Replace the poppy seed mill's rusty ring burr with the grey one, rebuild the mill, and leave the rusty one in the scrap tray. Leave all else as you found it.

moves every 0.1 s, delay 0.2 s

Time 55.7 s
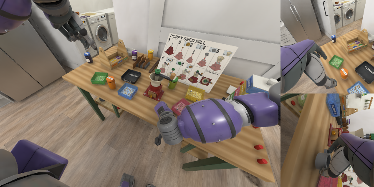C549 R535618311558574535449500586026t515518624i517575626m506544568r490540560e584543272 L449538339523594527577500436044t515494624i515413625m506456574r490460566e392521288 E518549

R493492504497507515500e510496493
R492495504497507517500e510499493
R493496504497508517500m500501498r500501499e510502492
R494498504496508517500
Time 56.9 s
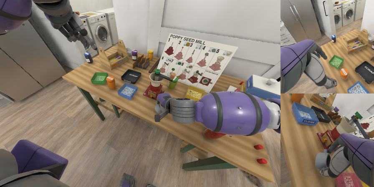C549 R526613315503599512484489598027t515518624i517575626m507545563r490542556e597545261 L449538339523594527577500436044t515494624i515413625m506456574r490460566e392521288 E518549

R497500503497507517500
R496500502497508517500
R496500503496508517500
R496500503496507516500
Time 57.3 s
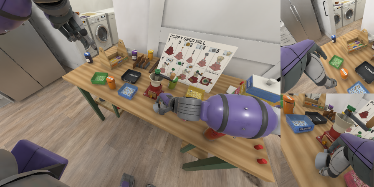C549 R523613316475597508500492600027t516518624i517575626m507545563r490543556e601550254 L449538339523594527577500436044t515494624i515413625m506456574r490460566e392521288 E518549

R496500503497508517500e504509490
R495501502497508517500
R494501503497508517500
R493502503497507517500
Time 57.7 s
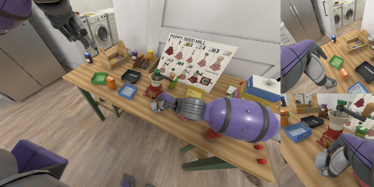C549 R521613317456589507511497599027t516518624i517575626m507545563r490543556e603554251 L449538339523594527577500436044t515494624i515413625m506456574r490460566e392521288 E518549

R493503503497508517500
R494505502497507515500
R494507502497506514500
R497508502498505510500
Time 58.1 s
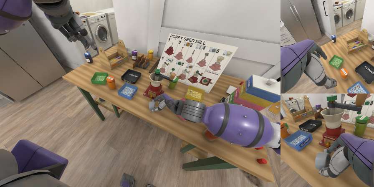C549 R517614319434575509522507597027t516518624i517575626m507545563r490543556e603562246 L449538339523594527577500436044t515494624i515413625m506456574r490460566e392521288 E518549

R499507500499503505500
R500504499500501502500
R500501500
hold
